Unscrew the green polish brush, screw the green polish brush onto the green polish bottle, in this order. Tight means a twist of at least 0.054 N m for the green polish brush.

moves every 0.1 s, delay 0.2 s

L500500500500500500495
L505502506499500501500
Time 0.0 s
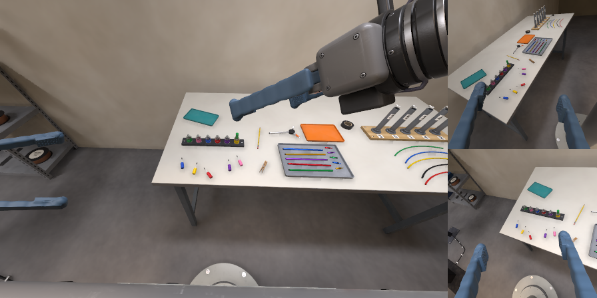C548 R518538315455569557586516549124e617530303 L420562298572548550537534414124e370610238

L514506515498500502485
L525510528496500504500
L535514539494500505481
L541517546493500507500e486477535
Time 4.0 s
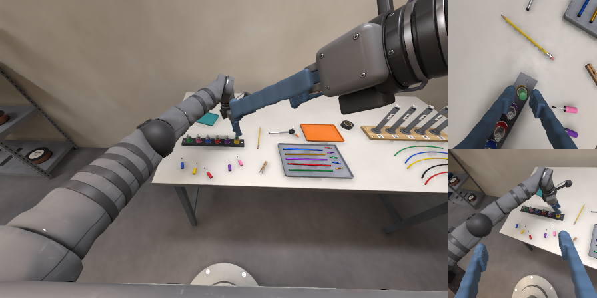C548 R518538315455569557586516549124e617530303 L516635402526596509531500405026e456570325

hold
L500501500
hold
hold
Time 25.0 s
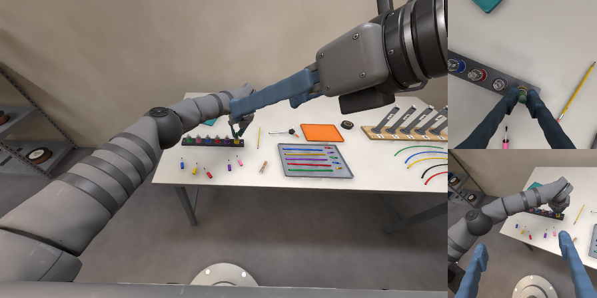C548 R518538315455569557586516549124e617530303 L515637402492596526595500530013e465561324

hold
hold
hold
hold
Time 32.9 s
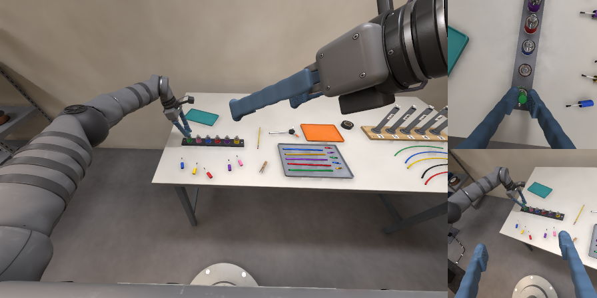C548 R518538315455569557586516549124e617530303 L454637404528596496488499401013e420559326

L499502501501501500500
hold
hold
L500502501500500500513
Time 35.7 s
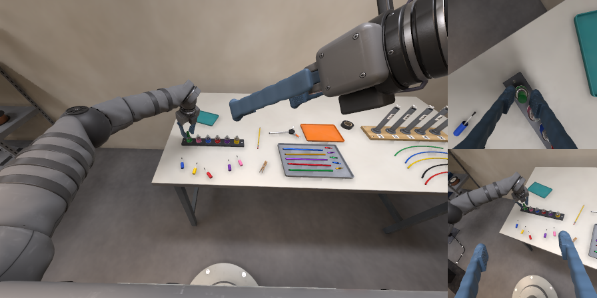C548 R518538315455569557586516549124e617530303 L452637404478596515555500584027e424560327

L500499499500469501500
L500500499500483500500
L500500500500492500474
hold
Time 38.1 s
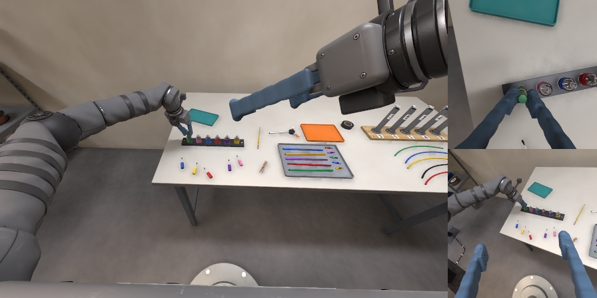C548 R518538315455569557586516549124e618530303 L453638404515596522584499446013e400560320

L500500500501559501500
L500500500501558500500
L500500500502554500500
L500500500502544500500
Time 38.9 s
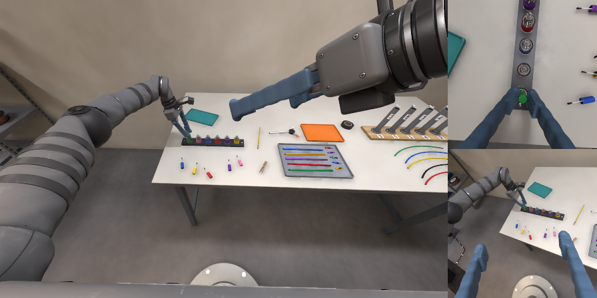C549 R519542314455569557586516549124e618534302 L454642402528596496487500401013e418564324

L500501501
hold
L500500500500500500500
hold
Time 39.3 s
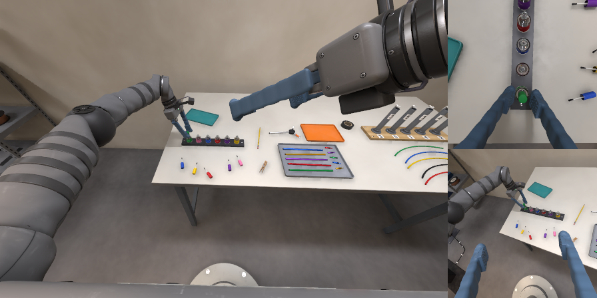C549 R519542314455569557586516549124e618534302 L454641402527596496484500401026e420564324

hold
L500500500500484500500
L500500501500468500500
L499500500500453500500
L500500500500446500500
L500500500500442499500e466504486
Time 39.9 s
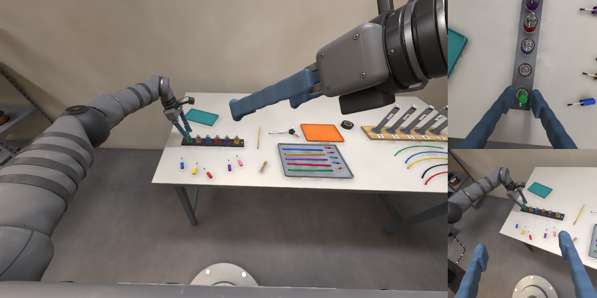C549 R518542314454569557586516549124e618534302 L453642402527596500499500400026e415563323

L500500501500440499500e475505489
L499500501500438499500e485504493
L500499501500437500500e495501498
L500499500500436500500
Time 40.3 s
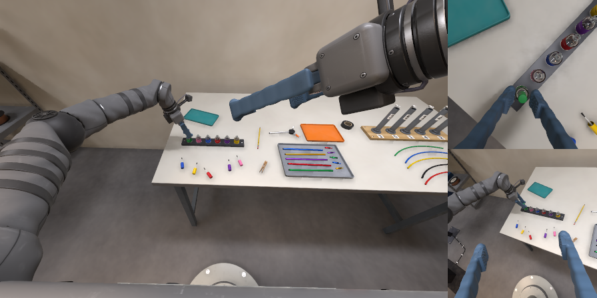C548 R518538315455569557586516549124e617531303 L453638404520596519568500426026e400560320

L500500500500434500500
L499500500500433500500
L499500500500432500500
L499500500500432501500
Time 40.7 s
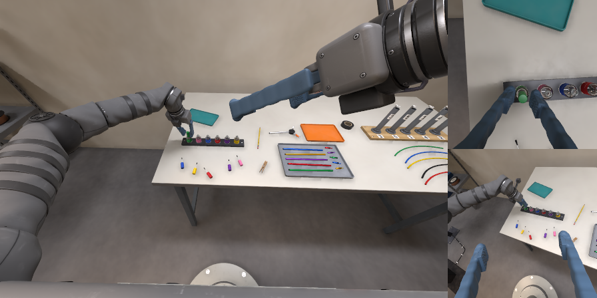C548 R518538315455569557586516549124e617530303 L453638404501596527600500495026e404560321

L500500500500432501500
L500500499500432501500
L500500499500433501500
L500500499500439500500
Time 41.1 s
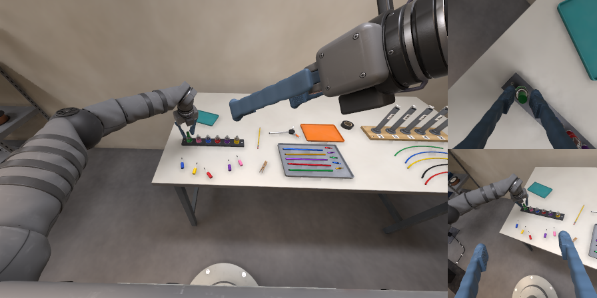C548 R518538315455569557586516549124e617530303 L453638404481596520572500570026e419560326

L501500499500452501500
L500500498500467501500
L500500499500482501500
L500500500500491500474
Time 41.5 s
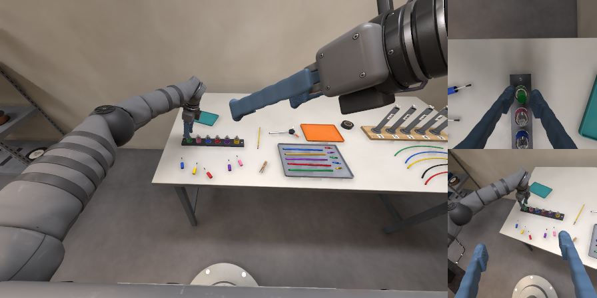C549 R518542314455569557586516549124e618534302 L453641402473596503510500599026e436565326

hold
hold
hold
hold
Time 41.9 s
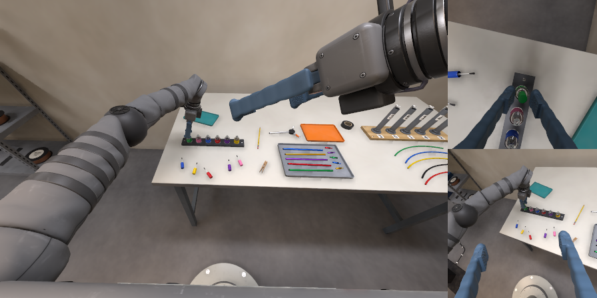C548 R518538315455569557586516549124e617530303 L453638404473596500499500600026e439561328

hold
hold
hold
L500499500500505500500
L500500500500515500500
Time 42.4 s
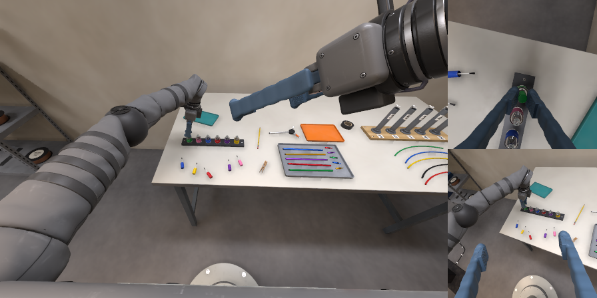C549 R519542314454569557586516549124e618534302 L453642402473596499498500600013e440565326

L500500501500529500500
L499500501500543500500
L499500501500554500500
L500500501500560500500
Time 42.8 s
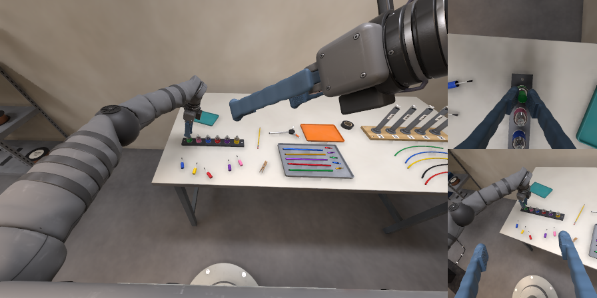C548 R518538315455569557586516549124e618530303 L453638404474596507528500596013e430561328

L500500501500562500500
L500500501500562500500
L500500501500561500500
L500500501500561500500
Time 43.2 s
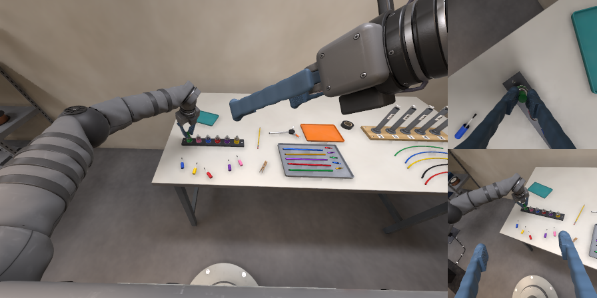C548 R518538315455569557586516549124e618531303 L453638404486596523585500553013e412560324

L500500501500562500500
L500500501500562500500
L500500500500562501500
L500500500501561501500
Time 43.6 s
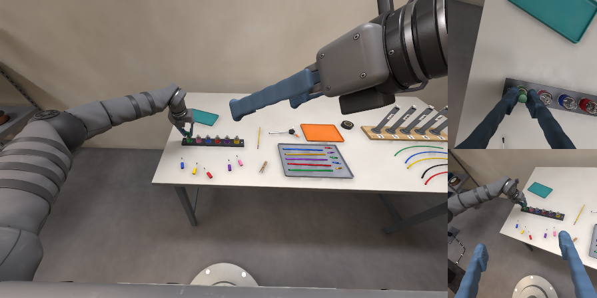C548 R518538315455569557586516549124e618531303 L453638404503596527600499491013e403560321

L501500500501561500500
L501500500501560500500
L501500500501559500500
L500500500501558500500
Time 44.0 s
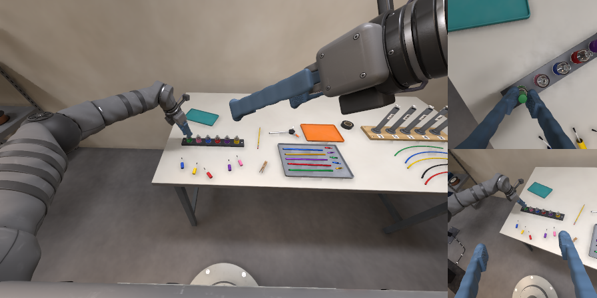C548 R518538315455569557586516549124e617530303 L453638404522596516560499420013e402560320

L500499500501555500500
L500499500502545500500
L500499500502533500500
L500499500501519500500
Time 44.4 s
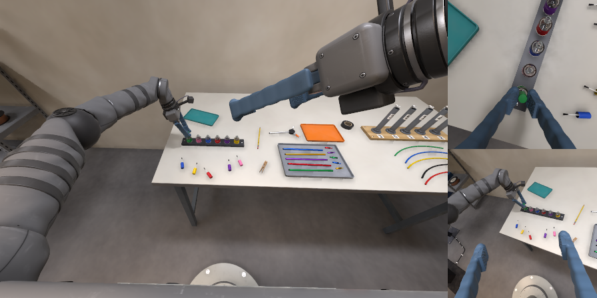C548 R518538315455569557586516549124e617530303 L453638404528596499500499400014e414560325

hold
hold
hold
L500500500500501501527
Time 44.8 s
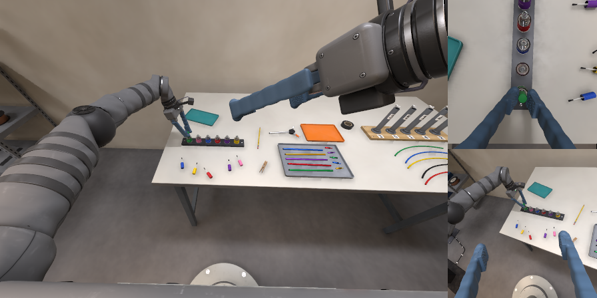C549 R519542314455569557586516549124e618534302 L453642402528596495484500401013e420564324

hold
hold
hold
L500500500
hold
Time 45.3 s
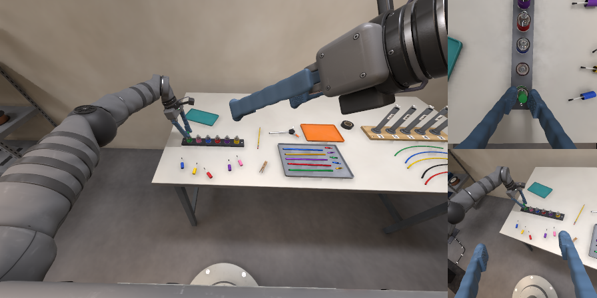C548 R518538315455569557586516549124e617530303 L453638404527596495483500402039e420560326

hold
hold
L500493500
L498484500
L494472501
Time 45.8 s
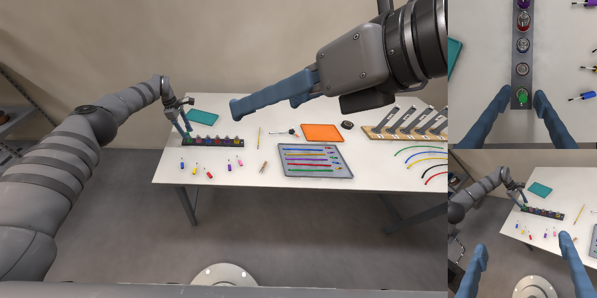C548 R518538315455569557586516549124e617530303 L453637404527596495483500402040e420560326

L488465502
L481464504
L475467504
L473474504
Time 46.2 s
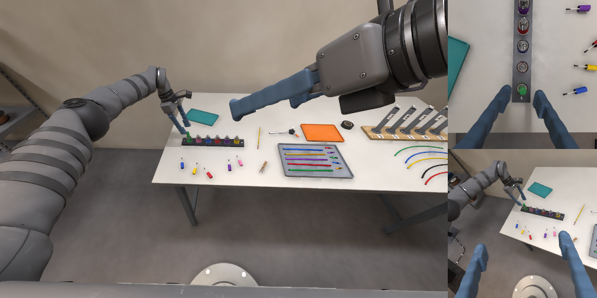C548 R518538315455569557586516549124e617530303 L450627404527596495483500402040e417554326

L476482504
L484490503500500500500
hold
hold
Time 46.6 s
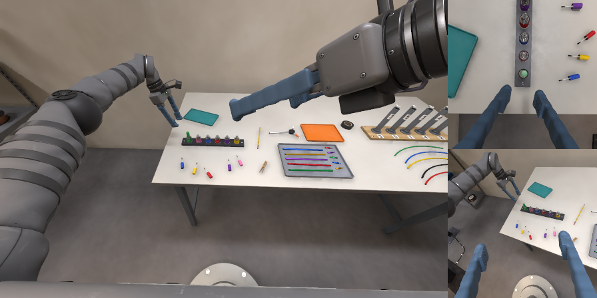C548 R518538315455569557586516549124e617530303 L441619406527596495483500402040e416550326

hold
hold
hold
hold
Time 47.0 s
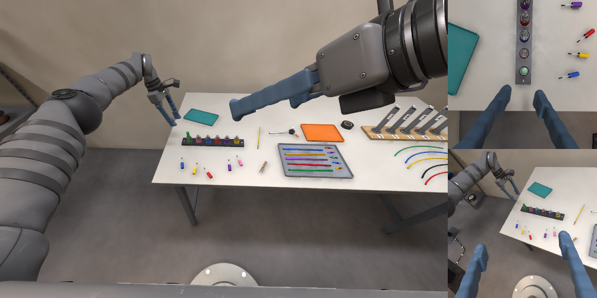C548 R518538315455569557586516549124e617530303 L441619406527596495483500402040e416550326

hold
hold
hold
hold
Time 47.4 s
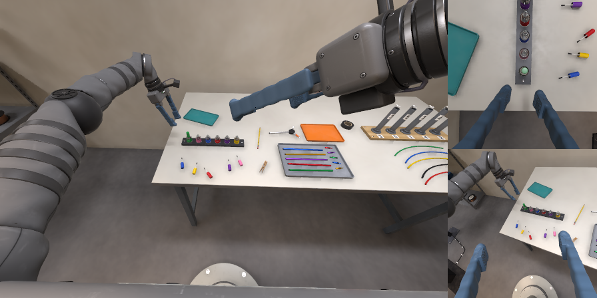C548 R518538315455569557586516549124e617530303 L441619406527596495483500402040e416550326

done
